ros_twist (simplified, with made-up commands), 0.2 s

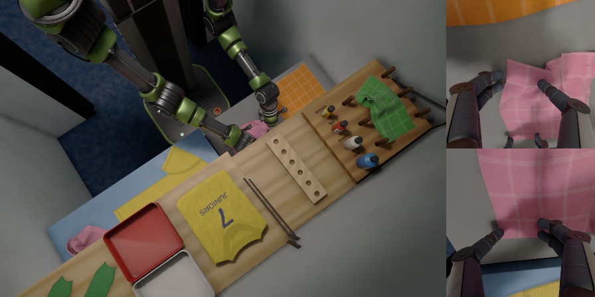R 443 38 2, 1 0 -100, 100 -3 1, 55, tips 0 -37 146, 12 35 147, -12 36 147. L 463 212 2, -1 1 -100, 97 -26 -1, 56, tips 0 37 145, 12 -36 146, -12 -36 147. Base. Camera 664 -168 1376, -16 10 -98, 57 82 0

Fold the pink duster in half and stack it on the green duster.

right_twist: {linear: {x: -0.003, y: 0.000, z: -0.011}, angular: {x: 0.00, y: 0.00, z: 0.00}}
right_gripper: {position: 0.056}
right_thumb: {thumb_x: 0.000, thumb_y: 0.000, thumb_z: 0.000}
right_index: {index_x: 0.000, index_y: 0.000, index_z: 0.000}
right_middle: {middle_x: 0.000, middle_y: 0.000, middle_z: 0.000}
left_twist: {linear: {x: -0.001, y: 0.000, z: -0.012}, angular: {x: 0.00, y: 0.00, z: 0.00}}
left_gripper: {position: 0.056}
left_thumb: {thumb_x: 0.000, thumb_y: 0.000, thumb_z: 0.000}
left_index: {index_x: 0.000, index_y: 0.000, index_z: 0.000}
left_middle: {middle_x: 0.000, middle_y: 0.000, middle_z: 0.000}
cmd_vel: {linear: {x: 0.000, y: 0.000}, angular: {z: 0.00}}
